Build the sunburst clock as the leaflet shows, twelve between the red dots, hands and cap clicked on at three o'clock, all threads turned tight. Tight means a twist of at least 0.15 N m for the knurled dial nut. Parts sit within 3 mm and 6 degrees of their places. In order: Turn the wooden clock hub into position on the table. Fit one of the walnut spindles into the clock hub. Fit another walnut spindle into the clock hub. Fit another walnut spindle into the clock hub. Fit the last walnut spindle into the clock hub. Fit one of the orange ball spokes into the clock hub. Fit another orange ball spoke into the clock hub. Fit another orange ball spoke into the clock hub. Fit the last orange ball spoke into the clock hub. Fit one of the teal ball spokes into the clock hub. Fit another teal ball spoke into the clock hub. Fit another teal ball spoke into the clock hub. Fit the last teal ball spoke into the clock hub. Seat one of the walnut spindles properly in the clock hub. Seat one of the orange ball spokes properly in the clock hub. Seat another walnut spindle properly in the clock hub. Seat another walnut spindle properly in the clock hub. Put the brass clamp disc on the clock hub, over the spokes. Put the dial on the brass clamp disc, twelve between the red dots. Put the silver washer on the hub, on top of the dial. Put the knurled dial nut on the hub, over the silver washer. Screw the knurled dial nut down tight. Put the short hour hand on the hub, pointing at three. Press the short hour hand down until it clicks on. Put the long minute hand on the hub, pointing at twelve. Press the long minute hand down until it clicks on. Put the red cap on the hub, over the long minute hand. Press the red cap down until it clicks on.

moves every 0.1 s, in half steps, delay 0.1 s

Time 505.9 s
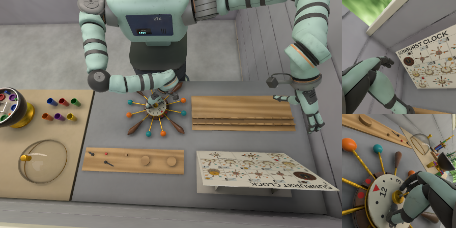C569 R467714343500600500421500439021t513516591i514563592m506537563e416649343 L585632297500600500443500582081t513528592i518393592m504392593e594593388

R498498502498438500500t501503500i500497500
R498498502498466500500t501509500i501491500e471526511
Rt501508500i501494500
Rt500503499i500497499m500500499
Rt501504497i501496497m500500497
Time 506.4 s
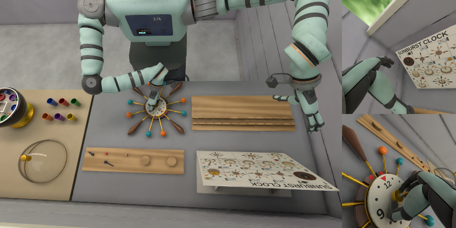C569 R467714343500600500451500413012t514522591i514557592m506537563e409656345 L585632297500600500443500582081t513528592i518393592m504392593e594593388

Rt501507496i501493496
R498496502500504500500t501507497m500500497
R498496502500522500500t501508498i501492498m500500497
R498496502500546500500
R500496502500572500500t500509497m500500497
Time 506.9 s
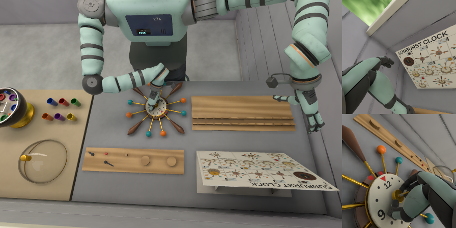C569 R467714343500600500441500419010t515523590i515555591m506537558e414651343 L585632297500600500443500582081t513528592i518393592m504392593e594593388

R500496502500594498500i501493497
R500496502500604498500m500500497
R498496502500606500500
R498496502500606500500e522484499
R498496502500606500500t502508497m500501498
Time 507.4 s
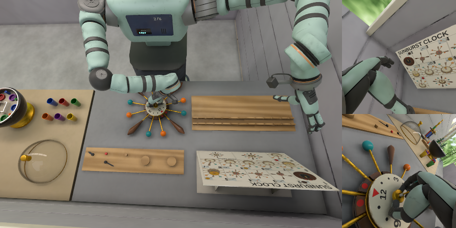C569 R467714343500600499400500497009t513524590i514555591m506537555e426640342 L585632297500600500443500582081t513528592i518393592m504392593e594593388

R498496502500606500500
R500496502500604498500
R500496502500604498500
R498496502500604498500
R498496502500604498500
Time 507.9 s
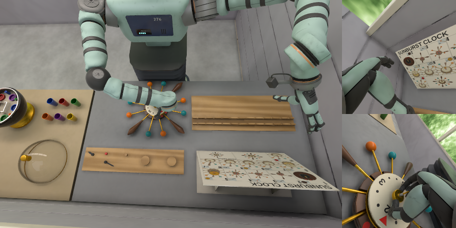C569 R468714343500600499443500582010t514524590i514555591m506538553e418640341 L585632297500600500443500582081t513528592i518393592m504392593e594593388

R498496502500604500500
R498496502500604500500e424506504
R498496502500604498500
R498496502500604498500e415498514
R498496502500600498500
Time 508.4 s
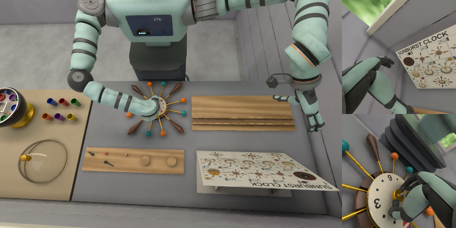C569 R468714343499600500538501593010t514524590i514555591m506538553e397641342 L585632297500600500443500582081t513528592i518393592m504392593e594593388

R498496502500582498500
R498496502500560498500
R500496502500532498500e480490505
hold
hold
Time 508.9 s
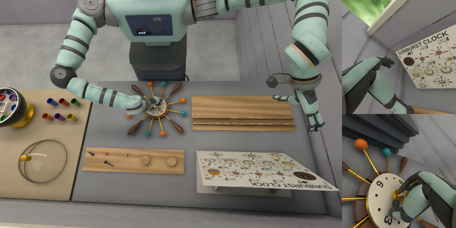C569 R468714342500600500582500558010t514524590i514555591m506538553e387638344 L585632297500600500443500582081t513528592i518393592m504392593e594593388

hold
hold
Rt501506498i501494497
R498496502498498500500t500502499i500498499
Rt500499500i500501500
R498496502500496500500t500498500i500501500
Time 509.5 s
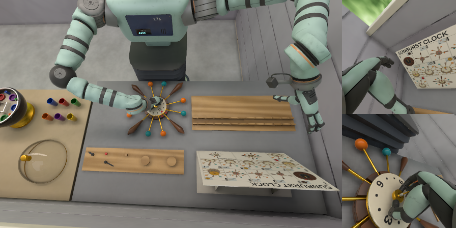C569 R468714342500600500581500559011t514523590i514556591m506538553e387638344 L585632297500600500443500582081t513528592i518393592m504392593e594593388

R498496502500478500500t500498500i500502500
R498498502500456500500t500497500i500502500
R498498504500430500500t499494500i499505500m500500501
R500498504500414500500t500495500i499505500m500499505e571508484
R500498504500422500500t500496500m500498506
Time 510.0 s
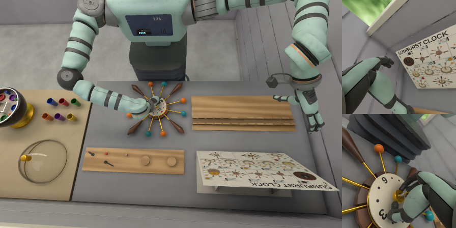C569 R468714343500600500543500590019t513517590i514561592m506538554e397641342 L585632297500600500443500582081t513528592i518393592m504392593e594593388

R500496502500442502500t501503500i500497500m500499508
R498496502500468502500t501510500i501490500
Rt500504500i500498499
Rt501505499i501495498m500500499
Rt500498500i500497499m499500500
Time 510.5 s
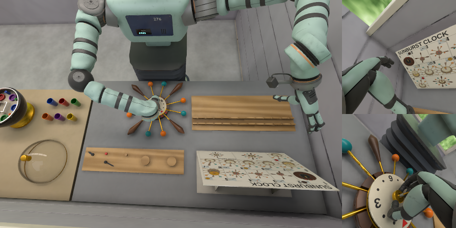C569 R468714343500600500516500599012t514522590i514558591m506537562e404641341 L585632297500600500443500582081t513528592i518393592m504392593e594593388

Rt500503499i501492498m500500498
R500498502498504500500t501506498i502490497m500500497
R498498500498520500500t501508497
R498498500500540498500t501509497i502490496m500500497
R498498500500564498500t501510496i501488495m500500497
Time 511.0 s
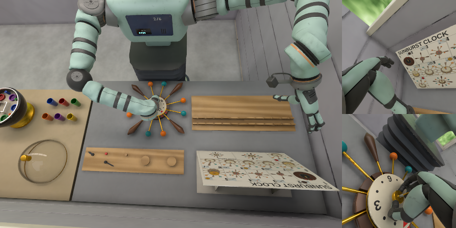C569 R468714343500600500531500595011t514522590i515555591m505536558e400642342 L585632297500600500443500582081t513528592i518393592m504392593e594593388

R498498500500580500500i501488494e439492513
R498498500500572500500t502513495i502485494m500500497
R498498500500554498500
R498498500500530498500i503485493m500500498
R498498502500512500500
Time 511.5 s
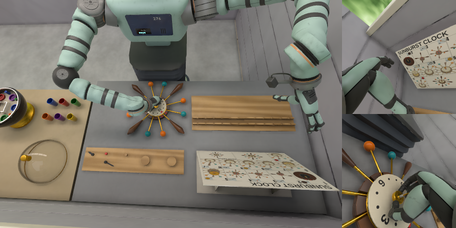C569 R468714343500600500575500566011t513522591i515555592m505537554e388640344 L585632297500600500443500582081t513528592i518393592m504392593e594593388

hold
Rm500501499
Rt502510496i501489495
R498498502500498500500t500504499i500496499
Rt500499500i500501500m500499501
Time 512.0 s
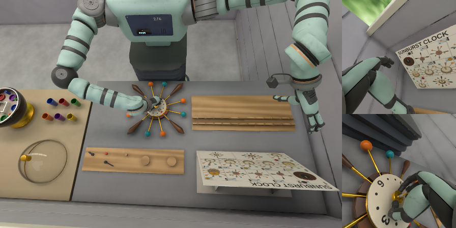C569 R468714342500600500576500565011t513522591i515555592m505538553e388640344 L585632297500600500443500582081t513528592i518393592m504392593e594593388

R498500502t500498500
R498500502500496500500t500497500i500502500
R498498502500478500500t500497500i500503500
R498496502498456500500t499495500i499507500m500500501
R500498504498430500500t500496500i499508500m500500504e557506485
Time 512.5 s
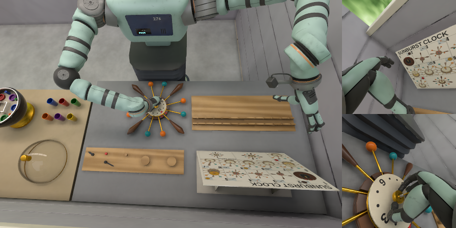C569 R467714342500600500563500578017t513518591i515559592m505536554e392641344 L585632297500600500443500582081t513528592i518393592m504392593e594593388

R500498504500414500500i498505500m500500505
R500496502500422502500i499502500m500500505
R498496502500442502500t501504500i499497500m500500505
R498498502500468500500t502509500i501491500
Rt501507500i500496500
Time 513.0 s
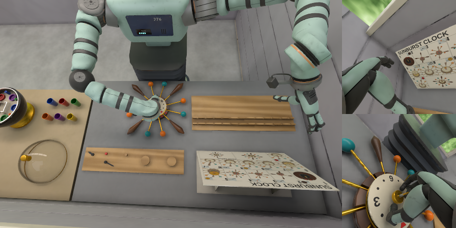C569 R468714343500600500508500600017t514519591i514560592m505536562e406642341 L585632297500600500443500582081t513528592i518393592m504392593e594593388

Rt501505498i501495498m500501499
Rt500508496i501493496m500500497
R498496504t501512494i502489494
R498496504498504500500t501511496i502491496m500500497
R498496504498520500500t502513495i502489495m500500497
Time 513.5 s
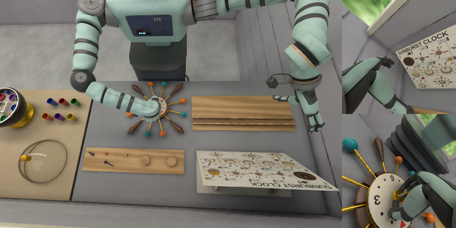C569 R468714343500600500509500600010t514523590i515556590m505536559e405642341 L585632297500600500443500582081t513528592i518393592m504392593e594593388

R498496502500540500500t502513495i502488495e472496503
R498496502500564500500m500500497
R498496502500580500500t504513494
R498496502500572498500
R498496502500552498500m500500498
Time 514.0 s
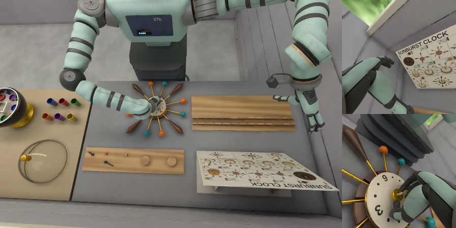C569 R468714343500600500561500580009t512524590i515555590m505537555e393641343 L585632297500600500443500582081t513528592i518393592m504392593e594593388

R498496502500528500500
R498494502500510500500
hold
Rt503513494i502489495m500501499
Rt501508497i501493498
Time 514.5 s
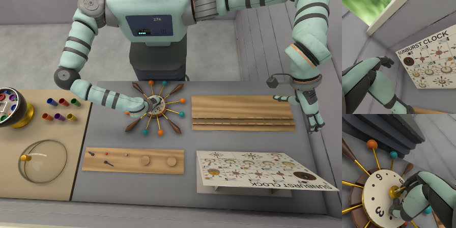C569 R468714342500600500570500571001t515530589i516550589m505537553e390641344 L585632297500600500443500582081t513528592i518393592m504392593e594593388

Rt501502500i500499501
Rt500502499i500499501
R498492502t500502499i500499501
R498492502
Rt500502499m500500501
